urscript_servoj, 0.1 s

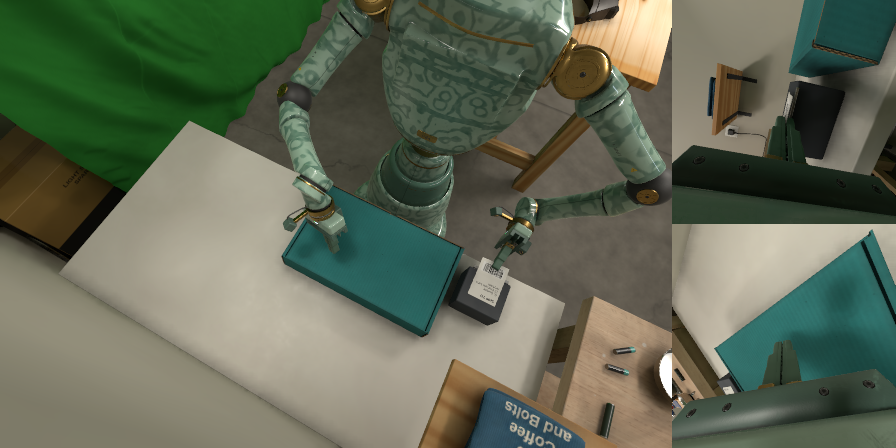R joints 52 24 -50 87 83 -90 -90, 554 -80 922, 25 41 -88, -28 -84 -47, 0. L joints 41 65 -115 104 -53 -96 82, 368 326 863, 99 -17 -1, -1 1 -100, 0. Torso joints 368. Base. Camera 856 67 1864, -35 -17 -92, -47 88 2
servoj([0.9135, 0.4180, -0.8751, 1.5199, 1.4403, -1.5628, -1.5622]) # right
rq_move(254) # right
servoj([0.7132, 1.1268, -2.0032, 1.8224, -0.9170, -1.6681, 1.4355]) # left
rq_move(254) # left
set_torso([0.368])
set_base([0.000, 0.000, 0.0000])

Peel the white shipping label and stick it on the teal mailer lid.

servoj([0.9130, 0.4185, -0.8752, 1.5210, 1.4401, -1.5628, -1.5616]) # right
rq_move(243) # right
servoj([0.7186, 1.1416, -2.0041, 1.8494, -0.9203, -1.6642, 1.4204]) # left
rq_move(247) # left
set_base([0.000, 0.000, -0.0004])
